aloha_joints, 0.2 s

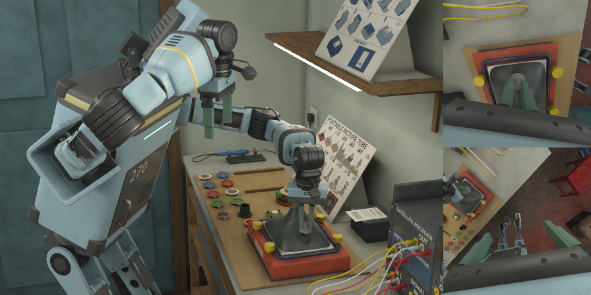R joints 148 37 -84 96 -56 112 -113, 403 -182 526, 0 0 -100, 0 -100 0, 110. L joints 98 23 -83 79 -101 89 -23, 559 114 146, 0 -1 -100, -98 -21 1, 14. Torso joints 452. Base. Camera 844 -1352 926, -33 88 -34, 94 34 -2
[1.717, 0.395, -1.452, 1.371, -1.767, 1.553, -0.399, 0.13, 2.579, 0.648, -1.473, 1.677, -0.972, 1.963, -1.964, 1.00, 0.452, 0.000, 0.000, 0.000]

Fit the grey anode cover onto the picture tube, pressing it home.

[1.715, 0.391, -1.459, 1.368, -1.776, 1.552, -0.396, 0.00, 2.579, 0.648, -1.473, 1.677, -0.972, 1.963, -1.964, 1.00, 0.452, 0.000, 0.000, 0.000]
